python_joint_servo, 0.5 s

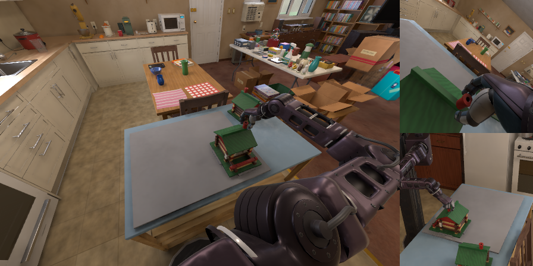R joints 113 118 -110 106 75 -55 12, 319 -539 1012, 5 3 -100, 94 -34 3, 33, tips 12 16 104, 20 62 105, 5 62 105, -8 34 51, -18 33 47. Torso joints 718. Base. Head -42 45. Camera 110 -58 1441, 52 -47 -71, -67 -75 0
arm.servo_j([1.975, 2.053, -1.911, 1.855, 1.308, -0.966, 0.213])
arm.gripper.move(0.033)
arm.move_thumb(0.012, 0.016, 0.104)
arm.move_index(0.020, 0.062, 0.105)
arm.move_middle(0.005, 0.062, 0.105)
arm.move_ring(-0.008, 0.034, 0.051)
arm.move_little(-0.018, 0.033, 0.047)
torso.move(0.718)
base.move(0.000, 0.000, 0.000)
head.move(-0.729, 0.792)

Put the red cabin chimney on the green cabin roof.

arm.servo_j([2.000, 2.046, -1.824, 1.877, 1.329, -1.078, 0.217])
arm.move_thumb(0.013, 0.016, 0.104)
arm.move_middle(0.005, 0.063, 0.105)
arm.move_ring(-0.008, 0.034, 0.054)
arm.move_little(-0.018, 0.034, 0.049)
head.move(-0.731, 0.791)
